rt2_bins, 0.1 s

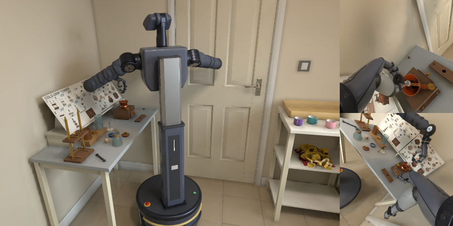R 360 -111 1047, 0 0 -100, 18 98 0, 96, tips 15 -12 123, 21 106 124, 4 106 125, -13 107 122, -28 104 102. L 525 237 999, -2 0 -100, -69 72 1, 25, tips 15 -26 124, 24 -66 125, 7 -66 125, -10 -43 56, -22 -42 51. Base. Camera -1469 415 1541, 89 -27 -36, -30 -95 -3

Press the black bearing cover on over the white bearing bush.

0 128 128 128 128 128 128 0 128 128 128 128 128 128 128 128 128 128 128 128 128 128 128 128 128 126 128 128 128 228 128 128 128 128 128 128 128 128 128 128 128 128 128 128 128 128 128 128
